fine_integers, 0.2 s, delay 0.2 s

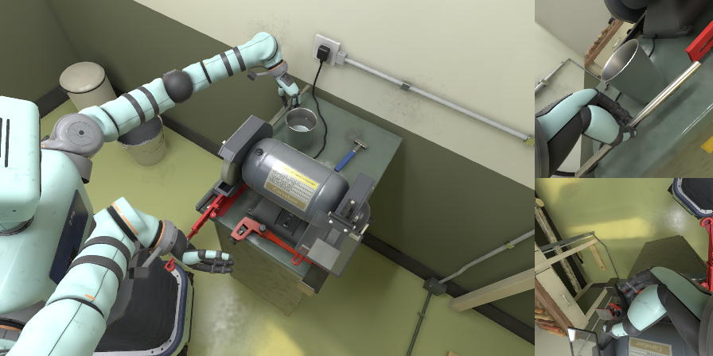R 469 -71 224, 99 -15 -4, -4 1 -100, 52, tips 12 7 104, 18 72 105, 3 72 105. L 641 501 49, 6 -4 -100, -78 62 -7, 5, tips 13 -30 104, 18 -48 106, 4 -48 105. Camera 520 -259 842, 4 52 -85, 100 -3 3
46857,-7134,22413,-11539,13518,-12990,5215,1233,708,10402,1751,7214,10524,309,7152,10479,64140,50089,4862,-13555,27968,-994,531,1293,-3016,10426,1786,-4771,10611,408,-4843,10526

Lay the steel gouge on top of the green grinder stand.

46842,-7138,22419,-11530,13521,-12984,5245,1238,694,10402,1746,7236,10524,314,7173,10482,64421,50154,3496,-13575,27943,-964,0,1577,-5345,9389,1625,-2799,9706,419,-4089,10104
